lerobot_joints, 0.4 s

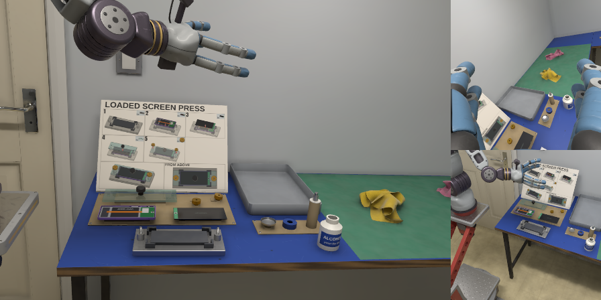R joints 101 0 144 128 60 -46, 321 -499 489, 54 -84 -9, -82 -50 -28, 126, tips 18 -74 147, 18 74 147, -18 74 147, -18 -74 147. Torso joints 487. Base. Camera -488 -376 540, 94 -17 -31, -15 -99 8
{"j1.pos": 100.8, "j2.pos": -0.1, "j3.pos": 143.9, "j4.pos": 127.6, "j5.pos": 60.1, "j6.pos": -45.5, "grip.pos": 100, "thumb_x.pos": 18.4, "thumb_y.pos": -73.8, "thumb_z.pos": 146.7, "index_x.pos": 18.4, "index_y.pos": 73.6, "index_z.pos": 146.7, "middle_x.pos": -18.4, "middle_y.pos": 73.6, "middle_z.pos": 146.7, "ring_x.pos": -18.4, "ring_y.pos": -73.6, "ring_z.pos": 146.7, "t1.pos": 487.2, "forward.pos": 0.0, "left.pos": 0.0, "turn_left.pos": 0.0}

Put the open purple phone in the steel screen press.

{"j1.pos": 100.8, "j2.pos": -0.1, "j3.pos": 143.8, "j4.pos": 127.6, "j5.pos": 60.1, "j6.pos": -45.5, "grip.pos": 100, "thumb_x.pos": 18.4, "thumb_y.pos": -73.8, "thumb_z.pos": 146.7, "index_x.pos": 18.4, "index_y.pos": 73.6, "index_z.pos": 146.7, "middle_x.pos": -18.4, "middle_y.pos": 73.6, "middle_z.pos": 146.7, "ring_x.pos": -18.4, "ring_y.pos": -73.6, "ring_z.pos": 146.7, "t1.pos": 487.2, "forward.pos": 0.0, "left.pos": 67.6, "turn_left.pos": -0.1}
